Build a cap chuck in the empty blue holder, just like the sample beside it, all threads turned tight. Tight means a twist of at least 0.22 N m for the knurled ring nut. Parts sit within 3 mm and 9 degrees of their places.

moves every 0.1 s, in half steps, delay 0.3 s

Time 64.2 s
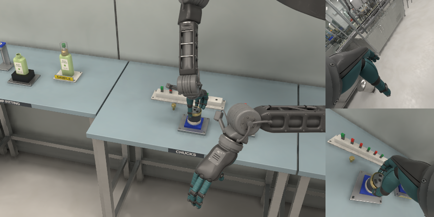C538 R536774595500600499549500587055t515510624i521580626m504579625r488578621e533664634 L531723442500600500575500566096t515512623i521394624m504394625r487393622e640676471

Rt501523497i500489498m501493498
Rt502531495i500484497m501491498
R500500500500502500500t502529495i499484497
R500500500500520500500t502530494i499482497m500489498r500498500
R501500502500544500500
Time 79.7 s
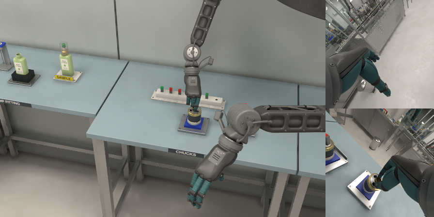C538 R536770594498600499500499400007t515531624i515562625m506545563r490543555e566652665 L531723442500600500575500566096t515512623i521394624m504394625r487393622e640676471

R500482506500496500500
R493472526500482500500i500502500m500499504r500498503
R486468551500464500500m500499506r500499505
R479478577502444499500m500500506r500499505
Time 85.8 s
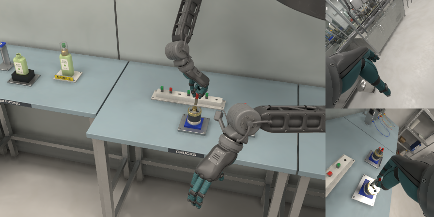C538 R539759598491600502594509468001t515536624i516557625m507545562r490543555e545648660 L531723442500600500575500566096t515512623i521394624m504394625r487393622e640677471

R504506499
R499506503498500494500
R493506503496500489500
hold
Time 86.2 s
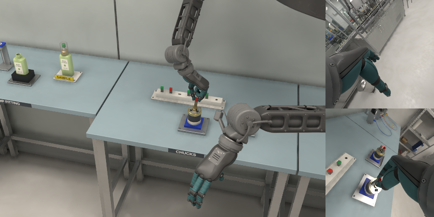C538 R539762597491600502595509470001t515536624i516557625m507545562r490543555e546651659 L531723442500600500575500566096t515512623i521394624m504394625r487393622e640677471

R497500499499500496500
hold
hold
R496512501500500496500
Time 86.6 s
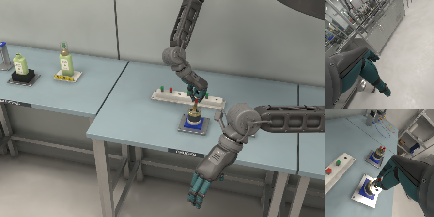C538 R538763598496600500595504470001t515536624i516557625m507545562r490543555e546653658 L531723442500600500575500566096t515512623i521394624m504394625r487393622e640677471

R494522502499500492500
R496522500498500494500
R499516503
R501508502
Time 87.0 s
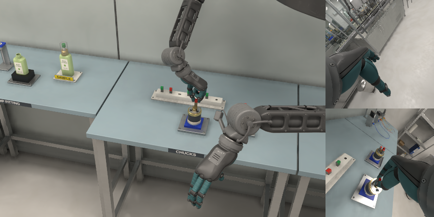C538 R538764598498600500595502470001t515536624i516557625m507545562r490543555e546654657 L531723442500600500575500566096t515512623i521394624m504394625r487393622e640677471

hold
hold
Rt502509497i501491497
Rt501503499i501497499
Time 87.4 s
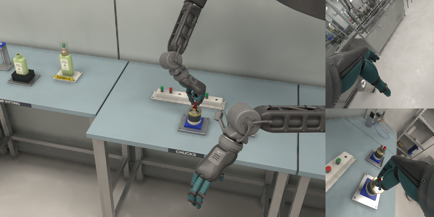C538 R537767598501600499595499470001t515536624i516557625m507545562r490543555e547657654 L531723442500600500575500566096t515512623i521394624m504394625r487393622e640676471

Rt500499500i500501500
R500500500t500497500i500503500
Rt500496500i499504500
hold
Rm500500502r500499503
Rt500498500i500502500m500497504r500499505
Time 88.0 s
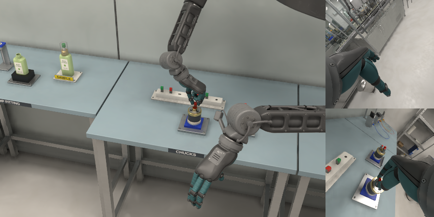C538 R537767598501600499595499470004t515534624i516559625m507545562r490543555e547657654 L531723442500600500575500566096t515512623i521394624m504394625r487393622e640677471

Rm500499505r500499505
R500498500m499499508r500499506
R500496500r500499505
R500488500m500500505r500499505
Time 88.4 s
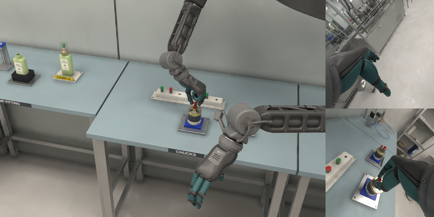C538 R537767598501600499595499470008t515531624i515563625m507544564r490542558e547657654 L531723442500600500575500566096t515512623i521394624m504394625r487393622e640677471

R501480502i499500500
R503478518m500500502
R507482540500498500500m500500502
R511496573
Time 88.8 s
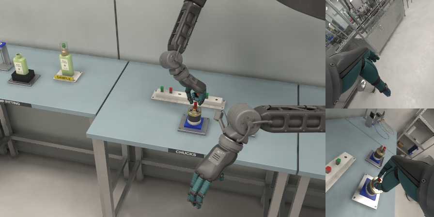C538 R537766598501600499595499470009t515530624i516564625m506543572r490541565e547656655 L531723442500600500575500566096t515512623i521394624m504394625r487393622e640677471

R514512596500498500500
R517528609500496500500
R519536609
R518540594501496502500e525502509
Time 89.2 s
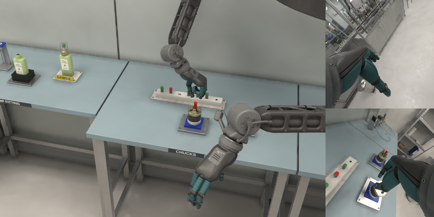C538 R539763606500600499596499471009t515530624i515564625m507543574r490540566e546649660 L531723442500600500575500566096t515512623i521394624m504394625r487393622e640677471

R513538577501496502500e527514502
R508536548
R504528526
R502516510
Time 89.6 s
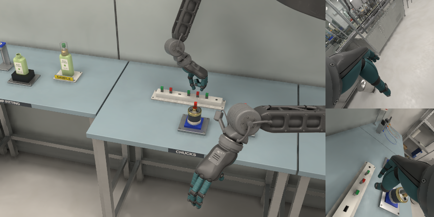C538 R542770629500600499596500473009t515530624i515564625m507543574r490540566e550646664 L531723442500600500575500566096t515512623i521394624m504394625r487393622e640676471

hold
hold
hold
R500514500
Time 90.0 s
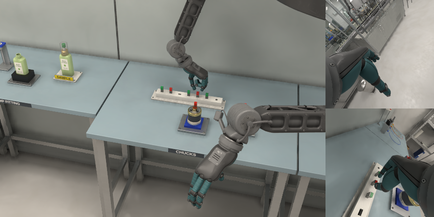C538 R544776636500600499597500474009t515530624i515564625m507543574r490540566e553650663 L531723442500600500575500566096t515512623i521394624m504394625r487393622e640676471

R500526500
R501526497
R500520500
hold
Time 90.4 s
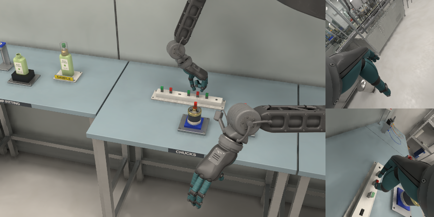C538 R543778636500600499597500474009t515530624i515564625m507543574r490540566e553651662 L531723442500600500575500566096t515512623i521394624m504394625r487393622e640676471

R500504500
hold
hold
Rt500504500i501495500
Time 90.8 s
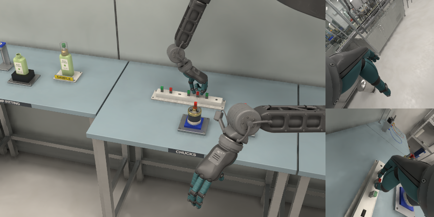C538 R543782636500600499597500474009t515530624i515564625m507543574r490540566e554655660 L531723442500600500575500566096t515512623i521394624m504394625r487393622e640676471

hold
Ri501495500
Rt500503500i500495500
Rt500503500i500495500
Rt500499500i500498500
Rt500504499i501495498m500500499r500500499
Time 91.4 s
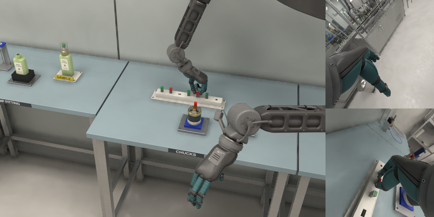C538 R543782636500600499597500474004t515533624i516560625m507543574r490540566e554655659 L531723442500600500575500566096t515512623i521394624m504394625r487393622e640676471

Rt501509497i502491496m500500497r500500497
R500498500t501513496i502489495
R500482500m500500497r500500497
R498462501500496500500t501512496i501489496m500500497r500500497
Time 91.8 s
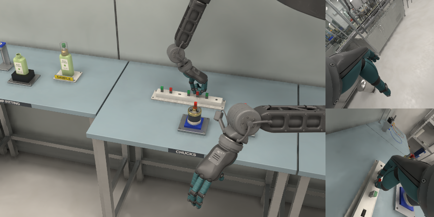C538 R544781636500600499597500474003t515533624i516557626m507543574r490540566e554655660 L531723442500600500575500566096t515512623i521394624m504394625r487393622e640676471

R497446497500484500500m500500497
R495436487501466502500m500500497r500500497
R492434469499444503500m500500497r500500497
R488436453499426503500
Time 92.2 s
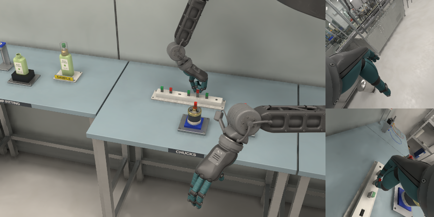C538 R544778636500600500597500475001t515534624i516556625m507544570r490540562e553651662 L531723442500600500575500566096t515512623i521394624m504394625r487393622e640676471

R486446443499418503500i502488496m500500497r500501498
R486456441499416503500
R486464441499416503500m500500497r500501498e486522480
R483468440499416503500
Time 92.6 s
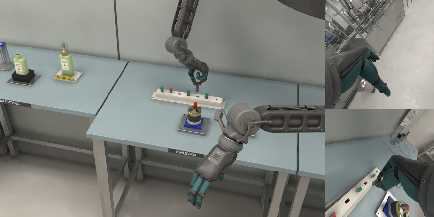C538 R542764630498600499599502514000t515535624i516557625m507544567r490540558e543640664 L531723442500600500575500566096t515512623i521394624m504394625r487393622e640676471

R482474438499416503500
R480478437499416503500m500501499r500502499
R480484433496416501500
R480490428496418501500
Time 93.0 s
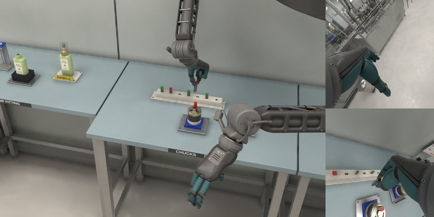C538 R539755618497600496572505569001t515535624i516557625m507544564r490542556e538643660 L531723442500600500575500566096t515512623i521394624m504394625r487393622e640677471

R482506432498428501500
R484520444498440501500
R489530468498456501500
R495532487498472501500
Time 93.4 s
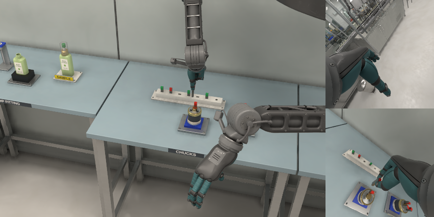C538 R534751603500600492517508598001t515535624i516557625m507545563r490543555e537650653 L531723442500600500575500566096t515512623i521394624m504394625r487393622e640677471

R499522496498488501500
hold
R500500500500500500500
hold
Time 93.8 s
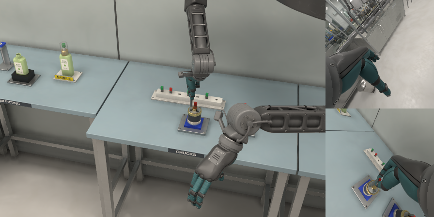C538 R532757595502600491482509598001t515535624i516557625m507545563r490543555e537657647 L531723442500600500575500566096t515512623i521394624m504394625r487393622e640677471

hold
R501510502501500502500
R503518501501498502500
R502518499501498502500
R498512501
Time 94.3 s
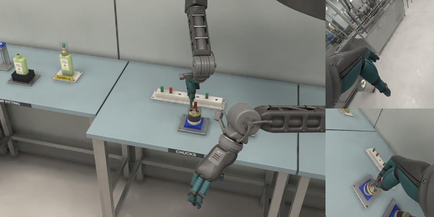C538 R532758594502600491481509598001t515535624i516557625m507545563r490543555e537657647 L531723442500600500575500566096t515512623i521394624m504394625r487393622e640677471

R499508503
R501506502
R501506497507500502500
R502506493511500502500
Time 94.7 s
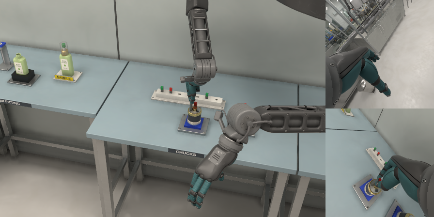C538 R532761595501600492480508598001t515535624i516557625m507545563r490544555e538659646 L531723442500600500575500566096t515512623i521394624m504394625r487393622e640677471

hold
R500500500503500501500
hold
R499500498
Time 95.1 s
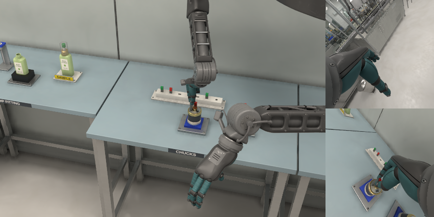C538 R532763594500600496480504598001t515535624i516557625m507545563r490544555e539662643 L531723442500600500575500566096t515512623i521394624m504394625r487393622e640677471

hold
R499508498504500500500e496506484
R500520496509500501500e495516472
R502522493507500502500e495516472
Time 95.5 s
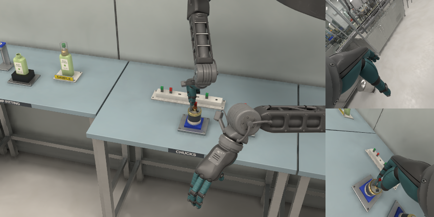C538 R532763594500600497480503598001t515535624i516557625m507545563r490544555e539662643 L531723442500600500575500566096t515512623i521394624m504394625r487393622e640677471

R501518497e495510483
R500510500e496502491
hold
hold
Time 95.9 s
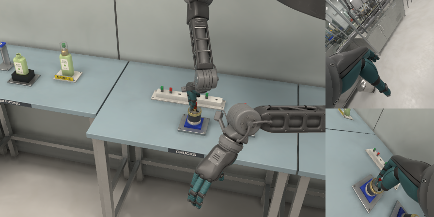C538 R532766594499600501480498598001t515535624i516557625m507545563r490544555e538664639 L531723442500600500575500566096t515512623i521394624m504394625r487393622e640676471

R500500500
Rt502510497i502490496
Rt501504499i501496499
Rt500499500i500501500e492498497
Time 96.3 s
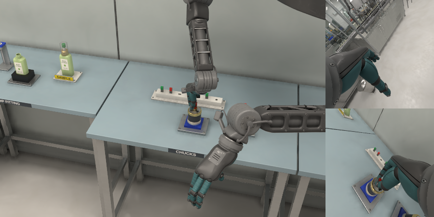C538 R532767594499600501480498598001t515535624i516557625m507545563r490544555e538665637 L531723442500600500575500566096t515512623i521394624m504394625r487393622e640676471

Rt499497500i499503500
Rt500496500i499504500
R500500500
Rt500499500i499504500m500500502r500499502
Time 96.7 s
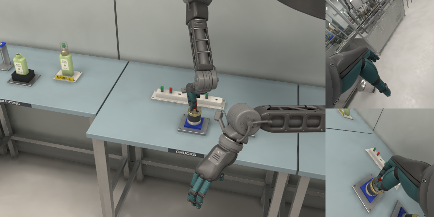C538 R532767594499600501480498598003t515534624i516558626m507545563r490544555e537664637 L531723442500600500575500566096t515512623i521394624m504394625r487393622e640676471

Rt500499500m500498504r500498506
Rm500499507r500497506
R500498500t500499501i500501500m500500504r500498507
R500496500i500501500m499500502r500499505e490494495
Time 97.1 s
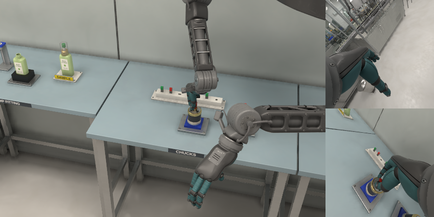C538 R532767593499600501480498598008t515531624i515562625m507545564r490543556e537664637 L531723442500600500575500566096t515512623i521394624m504394625r487393622e640676471

R500488500m499500502e487490499
R498480501500502500500r500500502
R495470515500514500500m500500502
R487464533500532500500m500500502
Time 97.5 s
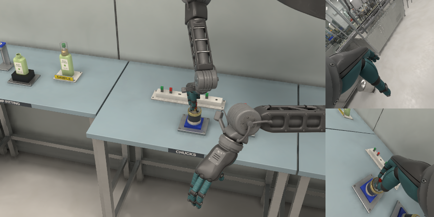C538 R532767593499600501479498598010t515529625i515564625m506544569r490540565e536664637 L531723442500600500575500566096t515512623i521394624m504394625r487393622e640676471

R477474556500554500500m500500502
R473490573499572498500m500500502
R472502577499582498500m500500502
R471508574500584500500
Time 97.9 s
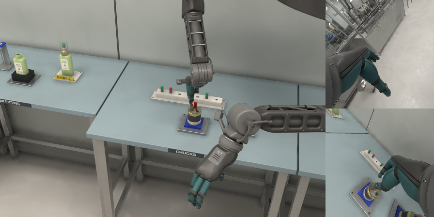C538 R530760598499600501496499600010t515529625i515565625m506543571r490540566e534659641 L531723442500600500575500566096t515512623i521394624m504394625r487393622e640676471

R473514569498584501500
R475516568498584501500
R475518568498584501500
R474520566498584501500
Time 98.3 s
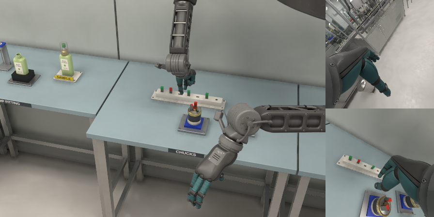C538 R524761614500600501554499584010t515529625i515565625m506543573r490540566e532651648 L531723442500600500575500566096t515512623i521394624m504394625r487393622e640676471

R475524568498584501500
R476528570498584501500
R476534565498576501500
R480536557498564501500
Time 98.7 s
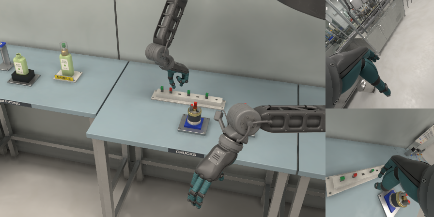C538 R519765629500600500593500536010t515529625i515565625m506543574r490540566e534647653 L531723442500600500575500566096t515512623i521394624m504394625r487393622e640676471

R484534543500546500500
R490530530500530500500
R494520513500516500500
R500508504
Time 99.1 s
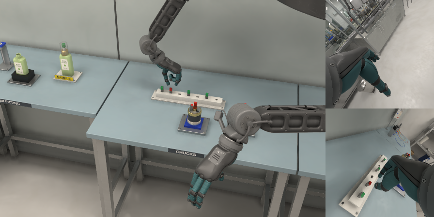C538 R514772642500600499599500484010t515529625i515565625m506543574r490540566e538651653 L531723442500600500575500566096t515512623i521394624m504394625r487393622e640676471

hold
R501500502
R501502502
R500512500
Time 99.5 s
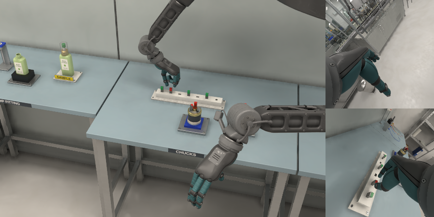C538 R513776645500600499596500473010t515529625i515565625m506543574r490540566e539656649 L531723442500600500575500566096t515512623i521394624m504394625r487393622e640676471

R502522499
R501526497
R500522500
R500514500
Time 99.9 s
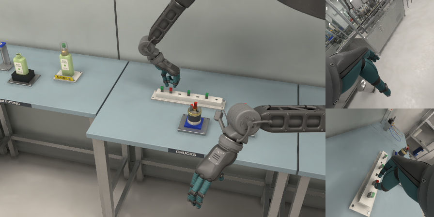C538 R513778645500600499597500474010t515529625i515565625m506543574r490540566e539657648 L531723442500600500575500566096t515512623i521394624m504394625r487393622e640676471

hold
hold
hold
Rt500506500i500495500
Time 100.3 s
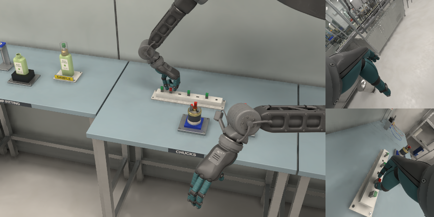C538 R513782645500600499597500474010t515529625i515565625m506543574r490540566e539662643 L531723442500600500575500566096t515512623i521394624m504394625r487393622e640676471

hold
Rt500506500i500495500
Rt500506500i501494500
Rt500502500
Rt501504499i501496499
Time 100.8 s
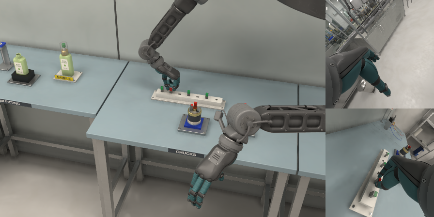C538 R513782645500600499597500474003t515534625i515561626m506543574r490540566e539662643 L531723442500600500575500566096t515512623i521394624m504394625r487393622e640676471

R500500500t501509497i501492497m500500498r500500498
Rt502515494i502488495m500500497r500500497
R500494500t501514495m500500497
R500478500t501515495i502486495m500500497r500500497
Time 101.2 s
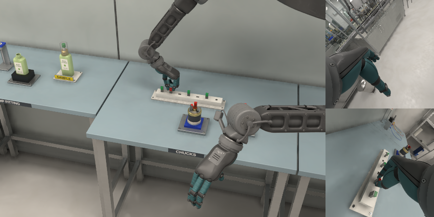C538 R513781645500600499597500474001t515535625i516559626m506543574r490540566e539662643 L531723442500600500575500566096t515512623i521394624m504394625r487393622e640676471

R499460498501504502500m500500497r500500497
R503446492501516502500m500500497e510446563
R512440476500534500500m500500497r500500497
R524438452498554501500
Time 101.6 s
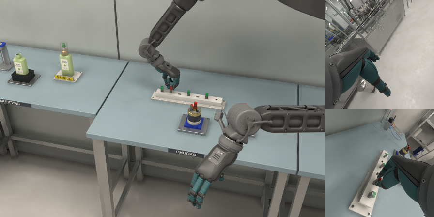C538 R513778645500600500596500474000t515537624i516558626m506543570r490540562e539660646 L531723442500600500575500566096t515512623i521394624m504394625r487393622e640676471

R528442435499570503500m500500497r500501497
R532450429501580502500
R531458430501582502500
R529466433501582502500m500501498r500501499e526450535
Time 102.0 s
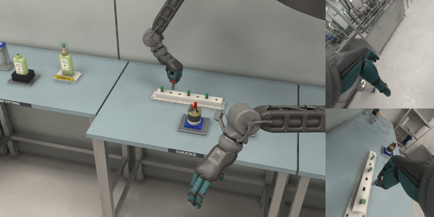C538 R517766637498600500584502446000t515537624i516558626m506544567r490540559e541646659 L531723442500600500575500566096t515512623i521394624m504394625r487393622e640676471

R530470434501582502500e531460531
R531474436501582502500
R528476435503582501500m500501499r499501499
R531480430503580501500
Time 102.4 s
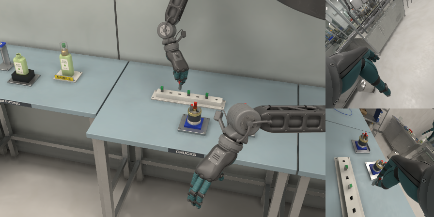C538 R523757623498600503539504408000t515537624i516559626m506544564r490542557e544631668 L531723442500600500575500566096t515512623i521394624m504394625r487393622e640676471

R534484427502578499500
R535490424502578499500
R531498426503574501500
R528514433503564501500
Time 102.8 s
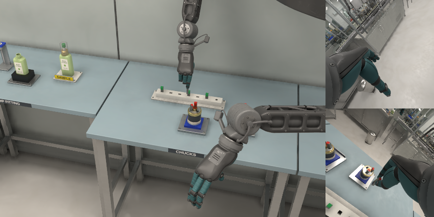C538 R530752608501600506480506402000t515537624i516559626m507546563r489543556e547625672 L531723442500600500575500566096t515512623i521394624m504394625r487393622e640676471

R523528450502550499500
R512534471500534500500
R503528490500518500500
R499516498500508500500
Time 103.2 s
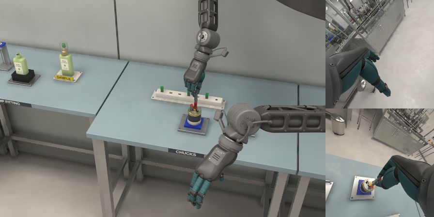C538 R537753593505600506434508425000t515537624i516559626m507546563r489543556e552634671 L531723442500600500575500566096t515512623i521394624m504394625r487393622e640676471

hold
hold
hold
R499508503
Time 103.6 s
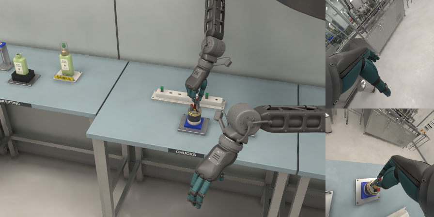C538 R538758591506600505425508434000t515537624i516559626m507546563r489543556e561644669 L531723442500600500575500566096t515512623i521394624m504394625r487393622e640676471

R499518503498500501500
R500518500
R500512500
R497508499
R499506498
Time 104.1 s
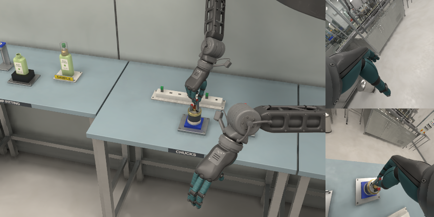C538 R538760591506600505425508434000t515537624i516559626m507546563r489543556e562645669 L531723442500600500575500566096t515512623i521394624m504394625r487393622e640677471

R502506499496502506500
R504506505491500510500t502513496
R507504506494500507500
hold
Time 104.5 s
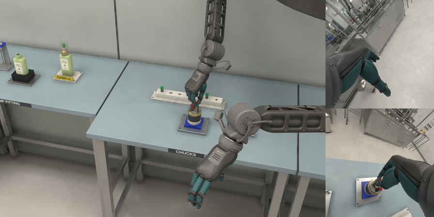C538 R538762591506600505425507434000t515537624i516559626m507546563r489543556e563647668 L531723442500600500575500566096t515512623i521394624m504394625r487393622e640677471

hold
hold
R503510501495500504500
R503522503494500507500
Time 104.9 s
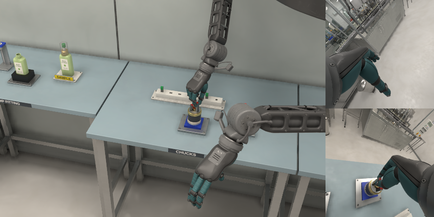C538 R538763591501600501425501434000t515537625i516558626m507546563r489543556e571648668 L531723442500600500575500566096t515512623i521394624m504394625r487393622e640677471

R508524503
R500516500499500503500
R498508501
hold
